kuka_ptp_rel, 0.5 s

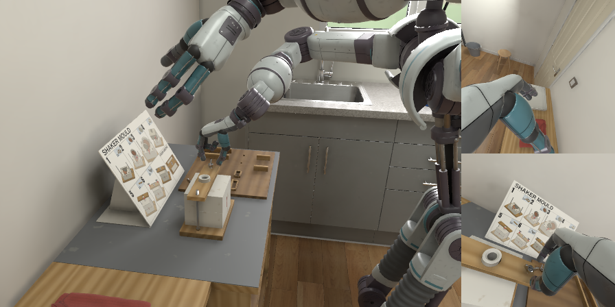R joints 98 42 -107 118 -148 76 -81, 666 -103 177, 11 -1 -99, 98 -16 11, 22, tips 21 29 153, 22 88 154, 9 54 91. L joints 13 119 13 124 -106 80 -12, 600 499 607, 78 -4 -63, 19 -94 30, 119, tips 21 14 152, 30 -130 154, 6 -130 154. Torso joints 541. Base. Camera 345 1180 787, 18 -90 -41, -98 -20 1

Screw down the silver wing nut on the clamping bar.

R: PTP_REL {A1 0.67, A2 -0.25, A3 0.91, A4 -0.25, A5 6.46, A6 -0.04, A7 -2.30}
R: GRIP(23.7)
